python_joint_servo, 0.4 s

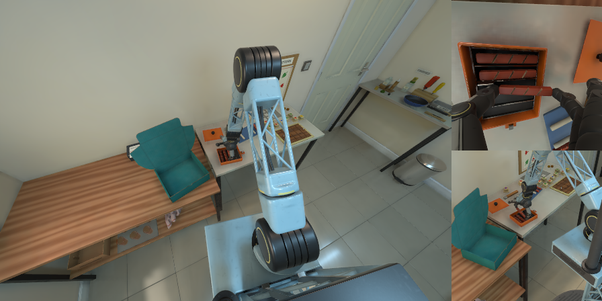R joints 0 45 0 115 14 2 -16, 728 2 48, 30 1 -95, 95 3 30, 104, tips 0 -66 176, 30 116 164, 0 61 178, -30 120 162. Torso joints 611. Camera 15 186 918, 63 -14 -77, -22 -98 0
arm.servo_j([0.002, 0.794, 0.002, 2.000, 0.239, 0.039, -0.273])
arm.gripper.move(0.104)
arm.move_thumb(0.000, -0.066, 0.176)
arm.move_index(0.030, 0.116, 0.164)
arm.move_middle(0.000, 0.061, 0.178)
arm.move_ring(-0.030, 0.120, 0.162)
torso.move(0.611)

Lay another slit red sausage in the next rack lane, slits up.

arm.servo_j([0.001, 0.789, 0.002, 2.000, 0.238, 0.044, -0.273])
arm.gripper.move(0.108)
arm.move_thumb(0.000, -0.069, 0.176)
arm.move_middle(0.000, 0.062, 0.178)
arm.move_ring(-0.030, 0.119, 0.162)
